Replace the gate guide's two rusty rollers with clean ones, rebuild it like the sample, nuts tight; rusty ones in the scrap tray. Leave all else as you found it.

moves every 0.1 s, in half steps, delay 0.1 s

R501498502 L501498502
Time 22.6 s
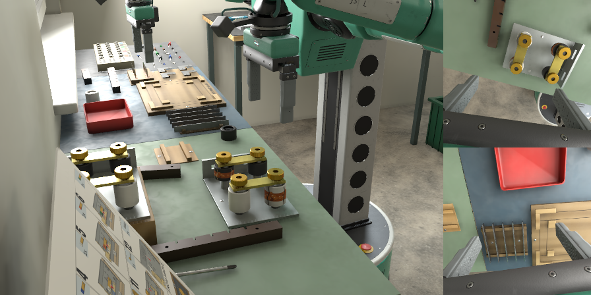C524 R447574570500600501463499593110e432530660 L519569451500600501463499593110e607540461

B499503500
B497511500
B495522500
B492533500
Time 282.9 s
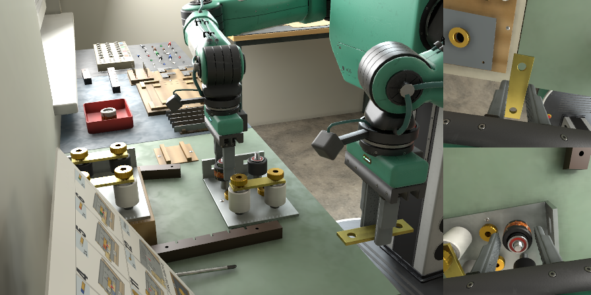C524 R498609472500600500473500596050e487551564 L549592389500600500473500596025e642537393

R501498502
R501498502500500500460
R501498502500500500460
R501498502500500500460
R501498502500500500490
R501496502498500499490
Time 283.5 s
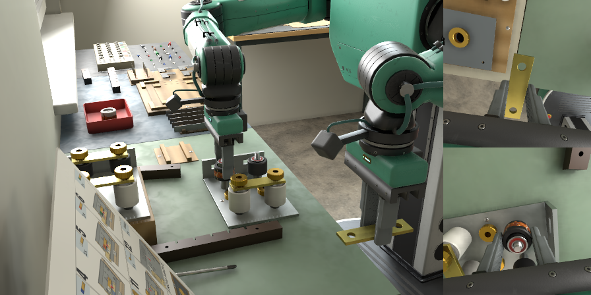C524 R498609472500600500473500596039e487551564 L549592389500600500473500596025e642537393

R501486502498500499490e500490500
R501474502e501482498
R501470502 Le498504499
R501466502
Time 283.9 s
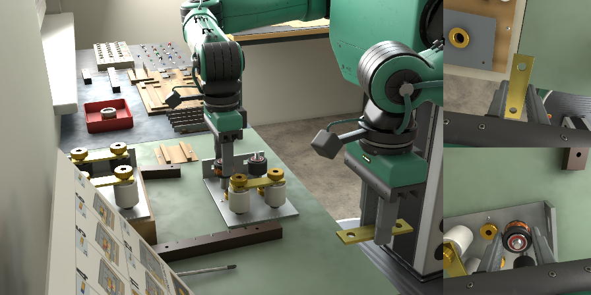C524 R498608472501600500473500596039e487550565 L549592389500600500473500596025e642536393

R501478502499500502500
R501498502
R501518502e503508497
R501532502e503514497
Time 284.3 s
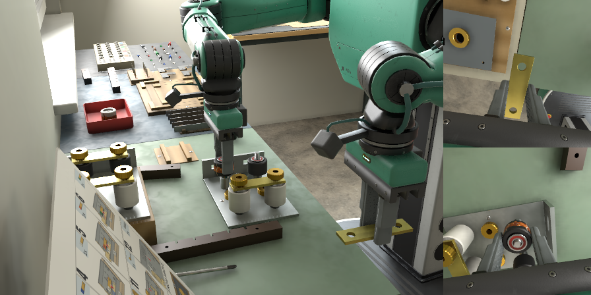C524 R498607472500600500473500596039e487550565 L549591390500600500473500596025e642537393

R499526502
hold
hold
R499500502
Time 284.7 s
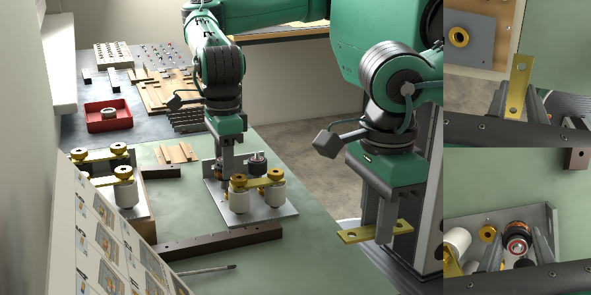C524 R498609472500600500473500596039e487551564 L549592390500600500473500596025e642537393

hold
hold
hold
R501498502
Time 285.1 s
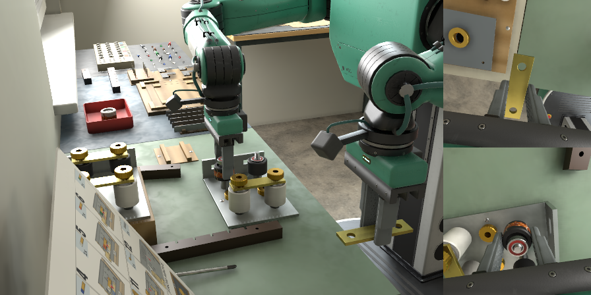C524 R498609472500600500473500596039e487551564 L549592389500600500473500596025e642537393

hold
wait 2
R501498502500500500510
R501498502500500500508
hold
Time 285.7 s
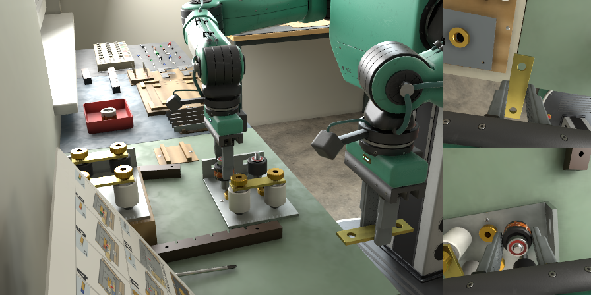C524 R498609472500600500473500596048e487551564 L549592389500600500473500596025e642537393

hold
R501494502
R501478502
R501466502
R501474502
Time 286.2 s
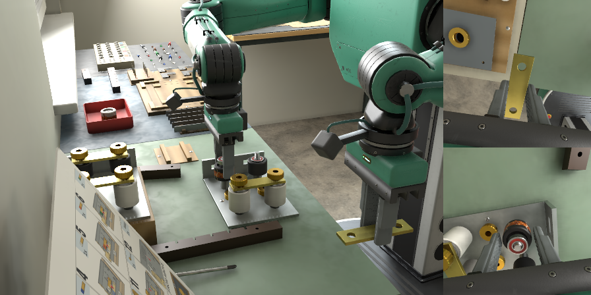C524 R498607472500600500473500596047e487550564 L549592389500600500473500596025e642537393

hold
hold
hold
R501498502500500500460
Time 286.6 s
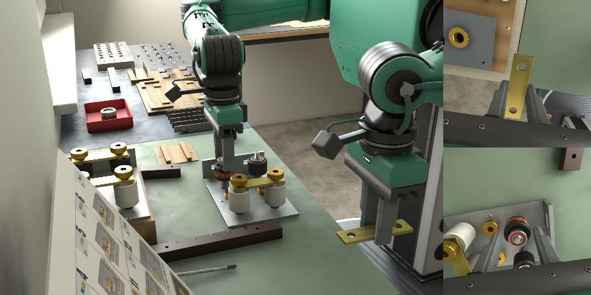C524 R498605472500600500473500596047e487548564 L549592389500600500473500596025e642537393

R501498502500500500460
R501498502500500500460
R501498502498500499475
hold
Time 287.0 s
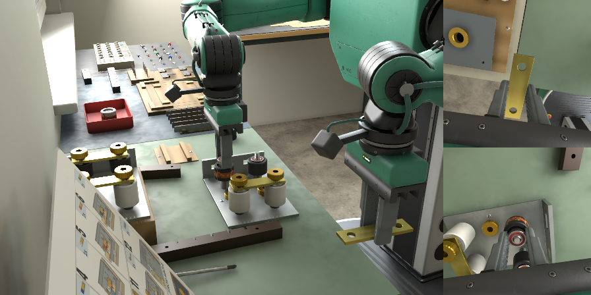C524 R498605472500600500473500596025e487548564 L549592389500600500473500596025e642537393

hold
R501494502
R501488502
R501484502
R501478502
R501474502
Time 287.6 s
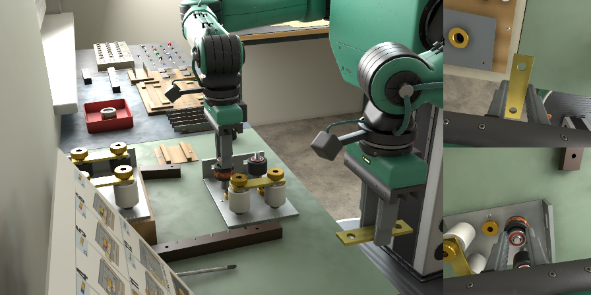C524 R498605472500600500473500596025e487548565 L549592389500600500473500596025e642537393

R501470502
R501470502
R501472502
R501462502
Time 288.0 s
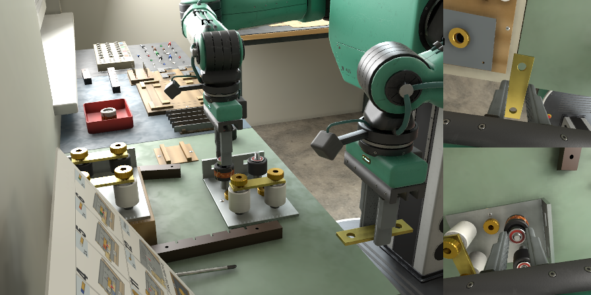C524 R498602472500600500473500596025e486547565 L549592389500600500473500596025e642537393

R501466502
R501504502
R499512502
hold
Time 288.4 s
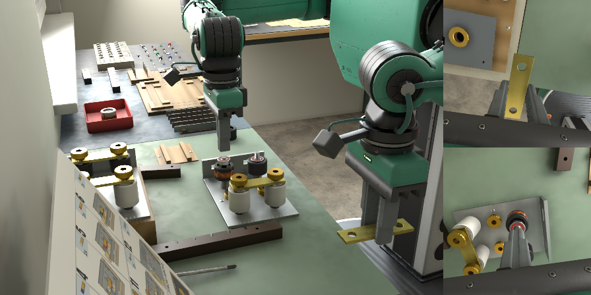C524 R498598472500600500473500596000e487545565 L549592389500600500473500596025e642537393

hold
R501498502500500500540
R501498502500500500540
R501498502500500500540
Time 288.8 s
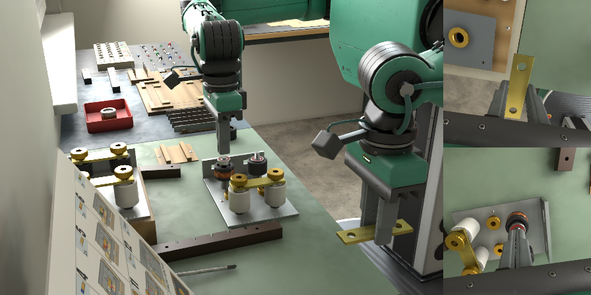C524 R497598472500600500473500596010e487546565 L549592389500600500473500596025e642537393

hold
hold
R501492502
R501486502
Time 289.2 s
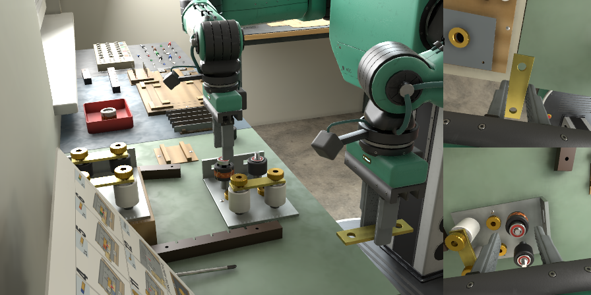C524 R497598472500600500473500596050e487546565 L549592389500600500473500596025e642537393

R501488502
R501498502
R501530504
R501566504
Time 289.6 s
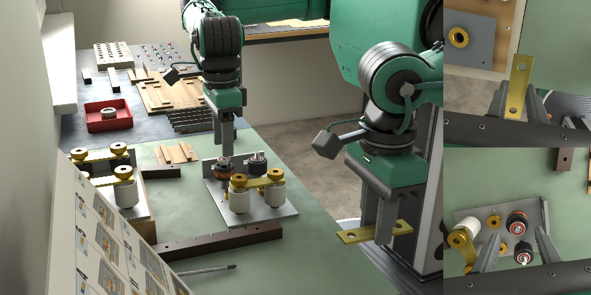C524 R498597472500600500473500596050e487545565 L549592389500600500473500596025e642537393

R501564502
R501538502
R501514502
R501502502499500502500
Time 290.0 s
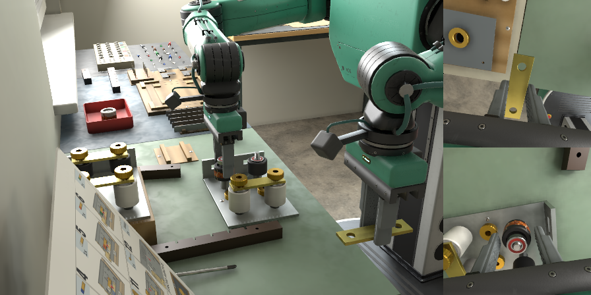C524 R498609472501600500473500596050e487552565 L549592389500600500473500596025e642537393

hold
hold
R501496502500500500460
R501496502500500500460
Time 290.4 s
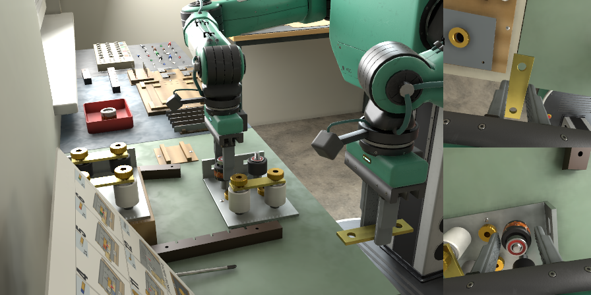C524 R498609472500600500473500596050e487552565 L549592389500600500473500596025e642537393

R501498502500500500460
hold
hold
R499486502
R499474502
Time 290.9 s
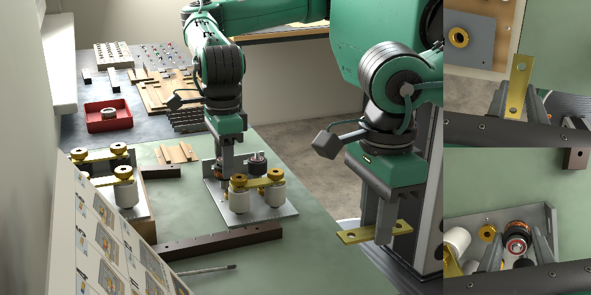C524 R498609472500600500473500596039e487552565 L549592389500600500473500596025e642537393

R501470502e501482498
R501472502e501484498
R501468502e501484498
R501464502e501484498
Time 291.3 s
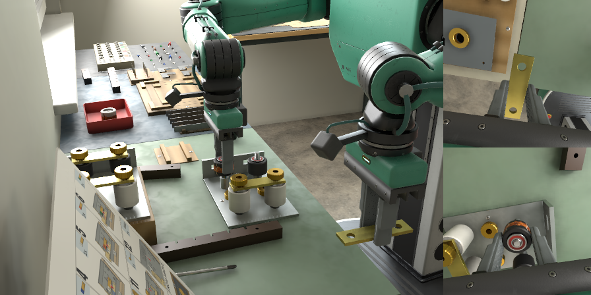C524 R498606472500600501473500596039e487550565 L549592389500600500473500596025e642536393

R501464502e501482498
R501468502
R501480502
R499494502
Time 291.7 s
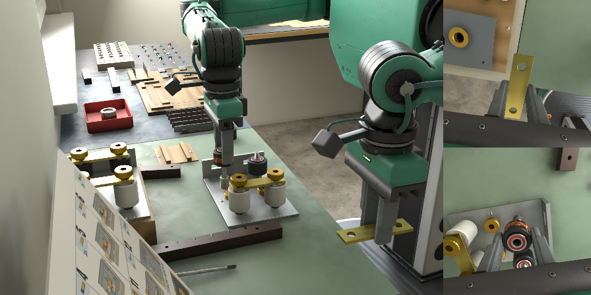C524 R498600472500600500473500596039e486547565 L549591390500600500473500596025e642537393

R499494502
R501490502
R501482502
R501478502
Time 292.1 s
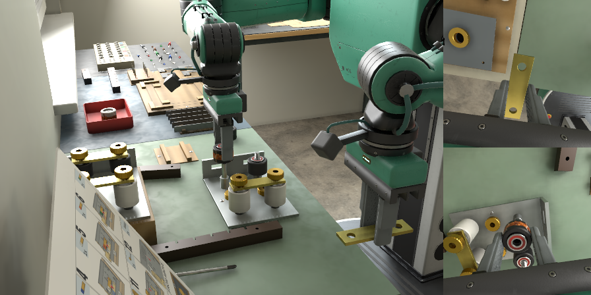C524 R497599472500600500473500596039e487546565 L549592389500600500473500596025e642537393

R501476502
R501476502
R501482502
hold
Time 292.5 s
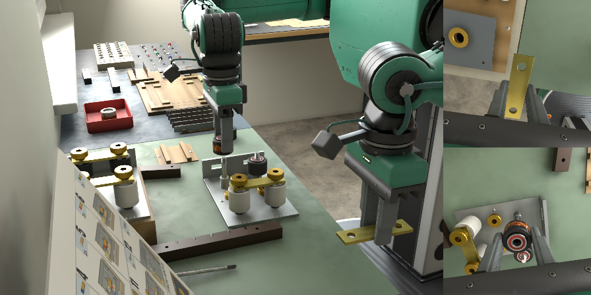C524 R497594472500600500473500596039e487544565 L549592389500600500473500596025e642537393

hold
R475494534500504500500
R449490570500510500500
R429490593498516499500e467498588
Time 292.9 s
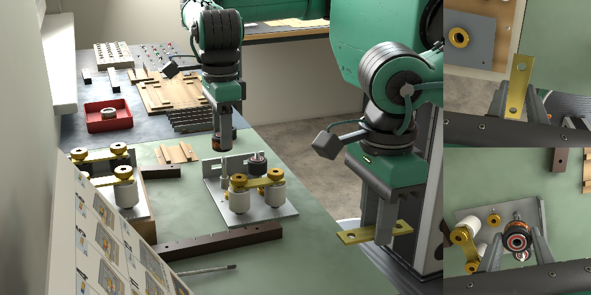C524 R496593475500600500474499597039e485543567 L549592389500600501473500596025e642537393

R423494600500520500500e471494596
R420494603500522500500e474500597
R422492604500522500500e481502595 L502498501
R422492604500522500500e488498593
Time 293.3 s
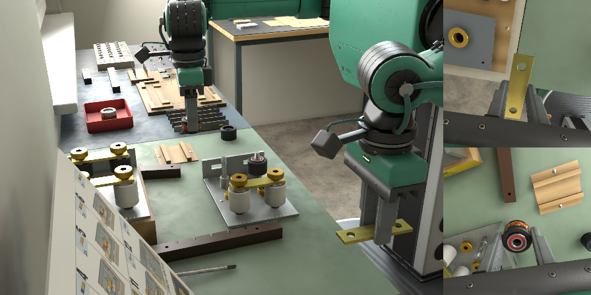C524 R479592496500600500488500599039e479543589 L549592389500600500473500596025e642536393

R420496603502522501500e493502590
R421494601500522500500e498502583
R420492603500522500500e502500582
R422494604500522500500e506498577
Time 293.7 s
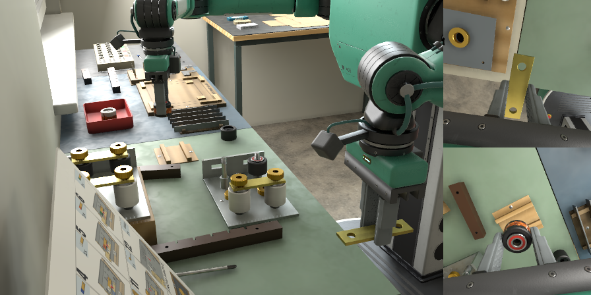C524 R459591521500600499507501600039e477543615 L549592389500600500473500596025e642536393

R422494606500522500500e509498574
R420494603502522501500e511498566
R420494603502522501500e511500554
R422494604500522500500e511502552
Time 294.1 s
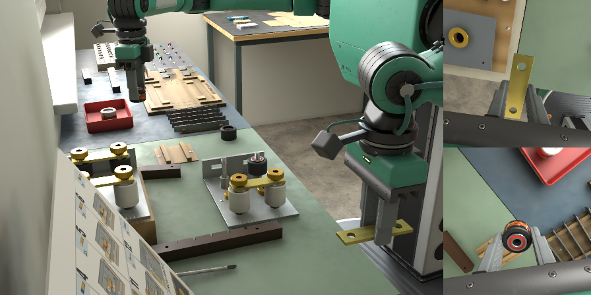C524 R444590541500600500522500598039e479542627 L549592389500600500473500596025e642536393

R422494606500522500500e513500546 Le494492500
R422494604499522502500e510494536
R423500600500522500500 Le494506498
R434506586500518500500
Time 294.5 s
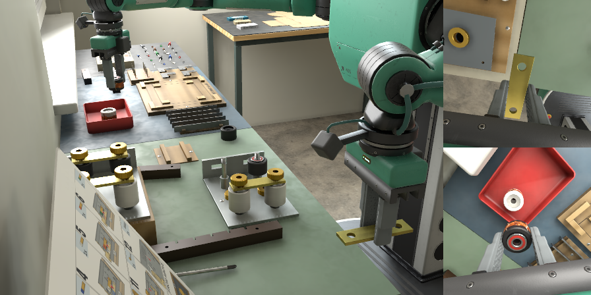C524 R427590564500600500538500593039e482542638 L549592390500600500473500596025e642536393

R450520566501512502500
R474514536501506502500
R492504512
hold
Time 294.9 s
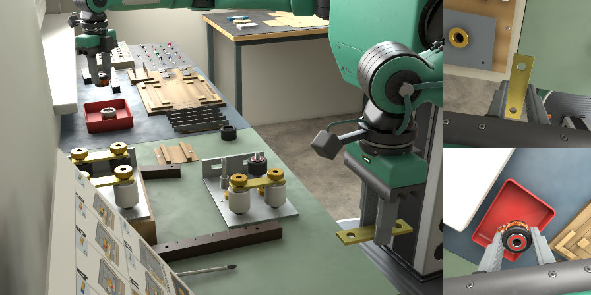C524 R416592578500600500547500588039e483543642 L549592390500600500473500596025e642537393

hold
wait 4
R502498501
hold
hold
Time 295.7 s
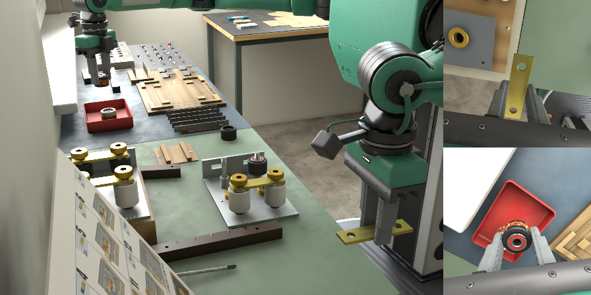C524 R415592578500600500547500588039e483544642 L549592389500600500473500596025e642537393

hold
R499536502
R498576501
R498596501e500538494
R499592502e499536491
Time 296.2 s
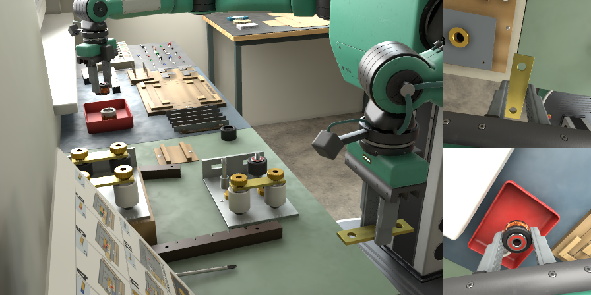C524 R415601578500600500547500588039e483547641 L549592389500600500473500596025e642537393

R504566501e500528494
R504534501
R501510502
hold
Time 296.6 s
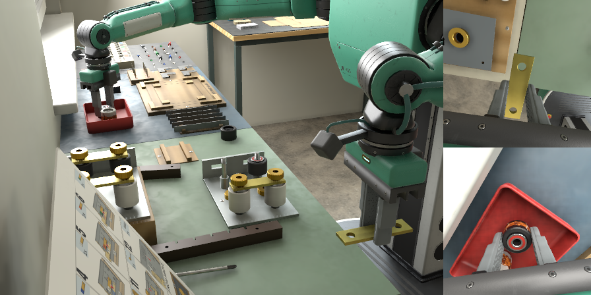C524 R415616578500600500547500588039e483553641 L549592389500600500473500596025e642537393

hold
R501502502500500500510
R501502502500500500508
hold
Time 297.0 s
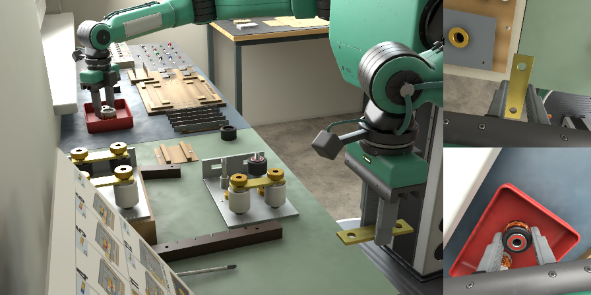C524 R415616578500600500547500588049e483553641 L549592389500600500473500596025e642537393

hold
R502492501
R502474501
R502460501
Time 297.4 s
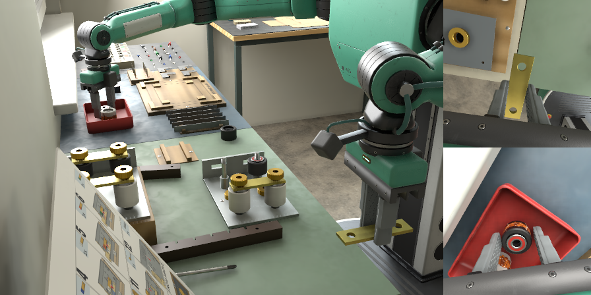C524 R415615578500600500547500588047e483552641 L549592389500600500473500596025e642537393

R502470501
R501488502
R501498502
hold
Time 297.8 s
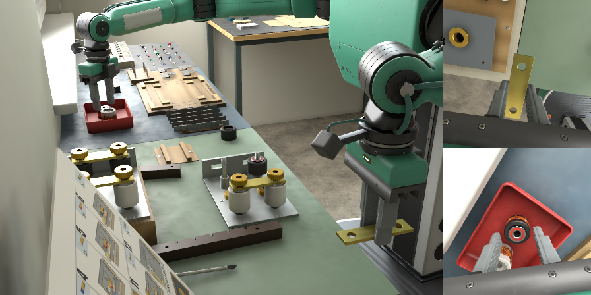C524 R415610578500600500547500588047e483551641 L549592389500600500473500596025e642537393

R502498501500500500484
R501500502
R501502502
R501504502
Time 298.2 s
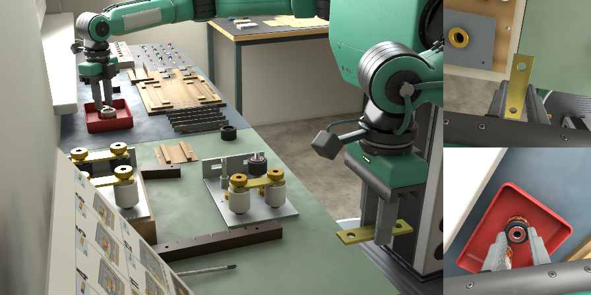C524 R415611578500600500547500588031e483551641 L549592389500600500473500596025e642537393

R502504501
hold
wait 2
R501500502500500500497
hold
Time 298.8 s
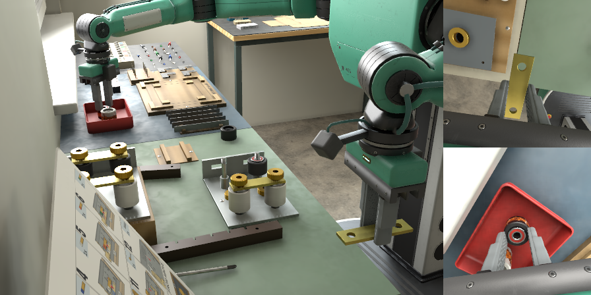C524 R415611578500600500547500588031e483551641 L549592389500600500473500596025e642537393

R502500501498500499497
hold
R499500502500500500497
hold
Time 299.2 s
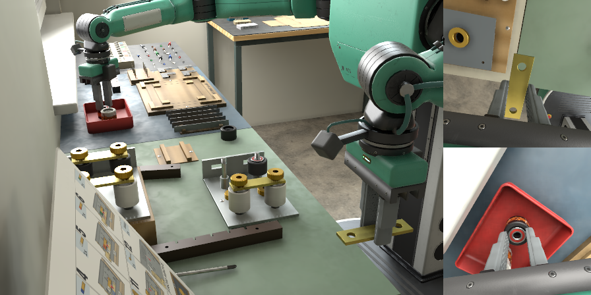C524 R415611578500600500547500588025e483551641 L549592389500600500473500596025e642537393

hold
R502500501499500502496
R502500501499500502508
hold
